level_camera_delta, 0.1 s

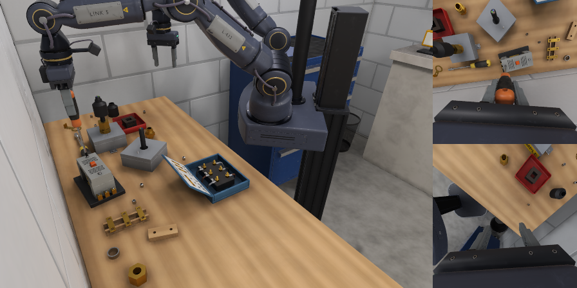R -200 348 1150, 0 100 0, -98 0 18, 62. L -383 333 710, -1 100 0, 32 0 -95, 32. Base. Camera 1425, 0 53 85, 100 0 0

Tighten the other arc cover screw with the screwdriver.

R500500500500500500500 L500505501500538499468 B500500500
